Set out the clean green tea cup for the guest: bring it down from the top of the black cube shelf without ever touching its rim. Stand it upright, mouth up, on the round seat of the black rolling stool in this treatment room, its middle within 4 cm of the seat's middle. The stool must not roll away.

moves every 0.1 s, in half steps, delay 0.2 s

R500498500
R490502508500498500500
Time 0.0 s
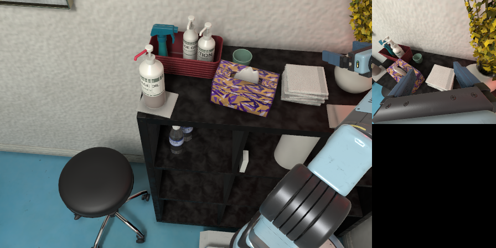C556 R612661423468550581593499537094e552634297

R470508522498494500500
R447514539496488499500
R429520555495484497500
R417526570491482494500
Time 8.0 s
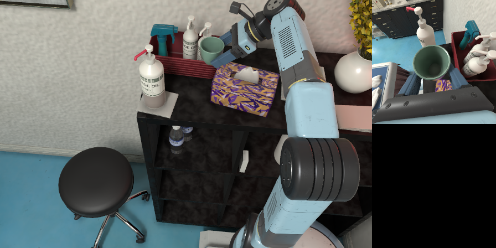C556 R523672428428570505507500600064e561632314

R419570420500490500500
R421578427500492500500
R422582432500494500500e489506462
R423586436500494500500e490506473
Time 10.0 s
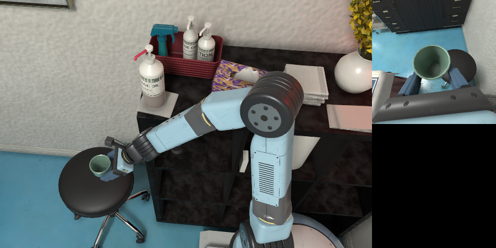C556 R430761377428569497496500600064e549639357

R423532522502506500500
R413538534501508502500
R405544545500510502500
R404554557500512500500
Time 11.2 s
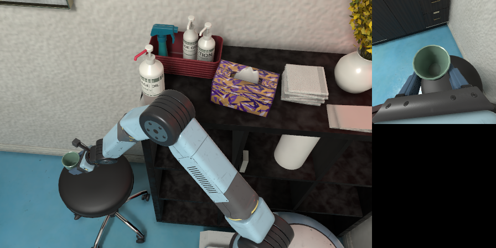C556 R389807406430570514520500598064e491673371

R520616538501508502500
R515596524502506500500
R511570515
R506534508500502500500
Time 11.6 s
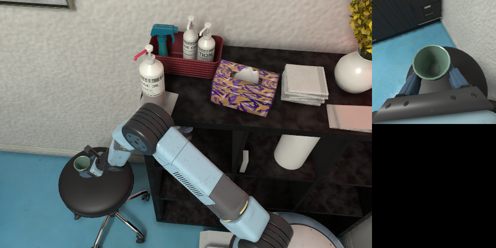C556 R393833414431570519527500596064e476691375

R503510503
hold
hold
hold
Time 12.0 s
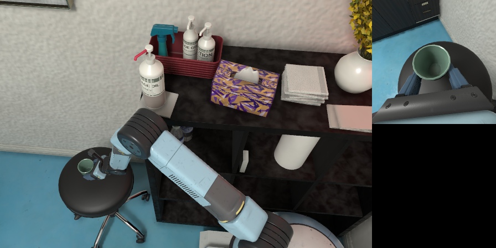C556 R394840416431570520528500596064e472698376

hold
hold
R500494500
hold
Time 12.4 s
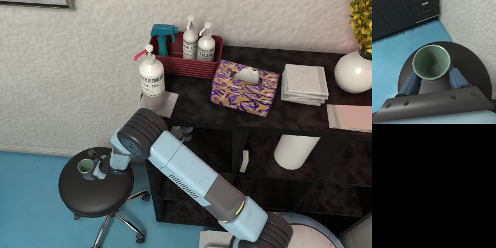C556 R394840416431570520528500596064e472698376

hold
hold
R507514506
R514532510500502500500
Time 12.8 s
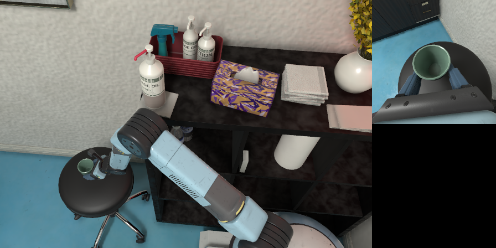C556 R394840416431570520528500596064e472698376

R514546512
R511550507
R507546506
R505534503e491532512
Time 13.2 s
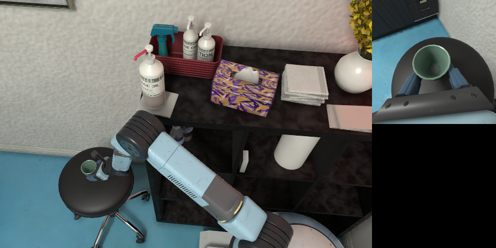C556 R396848418431570520529500596064e470703377

R504520501e496522509
R502510500
R500502498
hold
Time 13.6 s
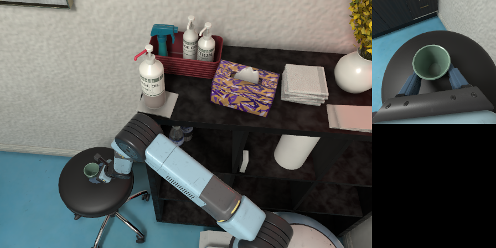C556 R397855418431570521529500596064e468710380

hold
hold
R500498500
R500500500500500502530
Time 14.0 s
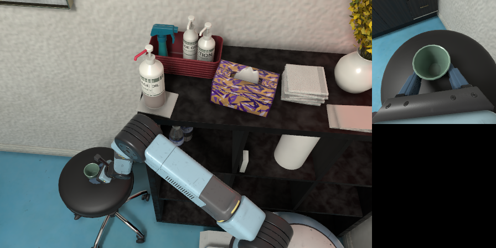C556 R397856418431570521529500596064e468711379

hold
R502500500500500500500
hold
hold
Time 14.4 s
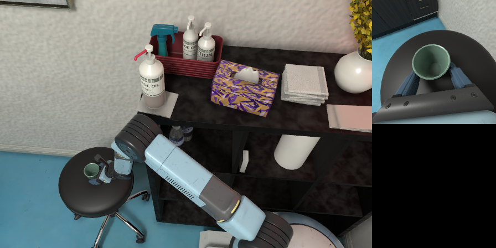C556 R396856418431569521529500596077e467711380

hold
R500494500
R500476500
R500454498
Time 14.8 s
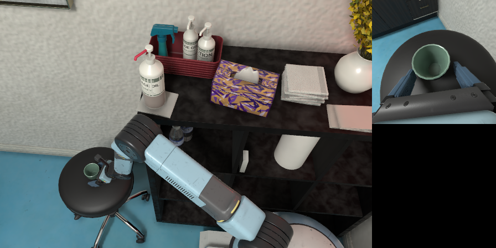C556 R397856418431569521529500596094e467711380

R502428499
R500412500
R500400498
R502402492e543422484
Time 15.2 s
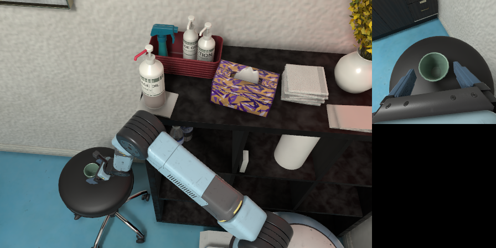C556 R397845418431569521529500596094e470704378

R506414475e535430474
R508432457e522440462
R506452452e512454460
R505466464e506470468
